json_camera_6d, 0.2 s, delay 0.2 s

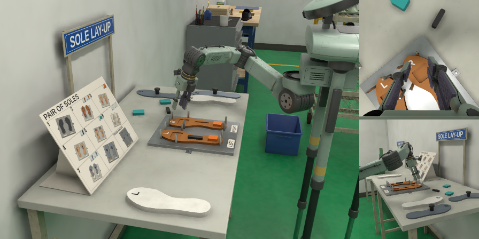R -3 -67 1670, -26 78 56, 77 -18 61, 38. Base. Camera 712, 1 -92 -40
{"arm": {"position": [-0.003, -0.067, 1.670], "rotation": [-0.578, -0.597, 0.556, 0.772, -0.179, 0.610], "gripper": 0.038}, "base": [0.000, 0.000, 0.000]}

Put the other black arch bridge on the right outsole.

{"arm": {"position": [-0.029, -0.085, 1.743], "rotation": [-0.361, -0.664, 0.655, 0.916, -0.120, 0.383], "gripper": 0.038}, "base": [0.000, 0.000, 0.000]}
